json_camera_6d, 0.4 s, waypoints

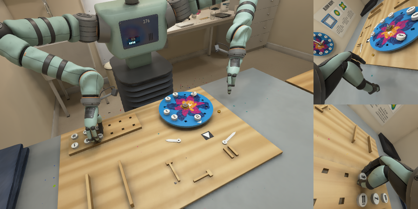R -210 114 607, 11 78 62, -11 63 -77, 19, tips 13 23 104, 17 55 106, 4 54 106. L 302 -77 692, 11 78 62, 28 -62 73, 48, tips 13 2 103, 12 -80 105, 5 -37 62. Base. Camera 480, -10 -78 -62
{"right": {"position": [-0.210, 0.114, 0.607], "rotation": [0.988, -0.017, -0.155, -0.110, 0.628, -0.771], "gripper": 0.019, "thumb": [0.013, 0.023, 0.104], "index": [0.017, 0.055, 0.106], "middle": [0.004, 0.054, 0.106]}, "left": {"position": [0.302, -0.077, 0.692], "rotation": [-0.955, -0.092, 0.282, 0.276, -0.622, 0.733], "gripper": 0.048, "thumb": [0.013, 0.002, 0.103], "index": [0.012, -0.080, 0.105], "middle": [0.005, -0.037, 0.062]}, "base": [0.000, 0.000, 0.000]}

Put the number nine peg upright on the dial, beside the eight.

{"right": {"position": [-0.211, 0.110, 0.605], "rotation": [0.989, -0.023, -0.146, -0.099, 0.628, -0.772], "gripper": 0.002, "thumb": [0.014, 0.038, 0.099], "index": [0.018, 0.044, 0.102], "middle": [0.004, 0.049, 0.103]}, "left": {"position": [0.302, -0.077, 0.692], "rotation": [-0.955, -0.092, 0.281, 0.276, -0.622, 0.733], "gripper": 0.048, "thumb": [0.013, 0.002, 0.104], "index": [0.013, -0.080, 0.105], "middle": [0.005, -0.036, 0.062]}, "base": [0.000, 0.000, 0.000]}
